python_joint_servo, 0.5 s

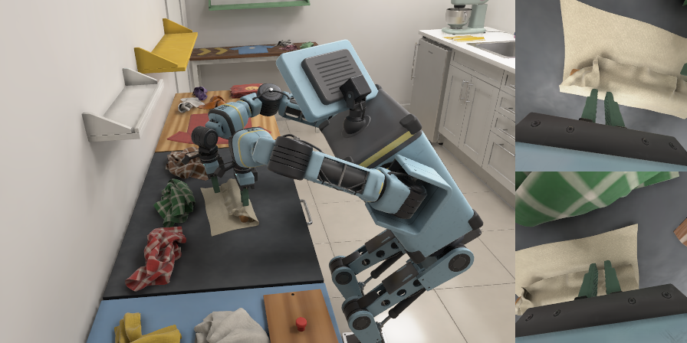R joints 146 19 -120 70 120 -82 32, 612 -152 836, -11 -2 -99, 19 -98 0, 14. L joints 152 5 -113 87 -62 72 -97, 510 -21 853, 1 -1 -100, 18 -98 1, 14. Torso joints 266. Base. Camera 517 1195 1600, -4 -88 -46, -100 7 -4
right.servo_j([2.555, 0.327, -2.093, 1.228, 2.097, -1.427, 0.552])
right.gripper.move(0.014)
left.servo_j([2.652, 0.095, -1.978, 1.524, -1.077, 1.257, -1.702])
left.gripper.move(0.014)
torso.move(0.266)
base.move(0.000, 0.000, 0.000)

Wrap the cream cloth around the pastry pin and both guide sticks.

left.servo_j([2.636, 0.140, -1.986, 1.513, -1.086, 1.273, -1.752])
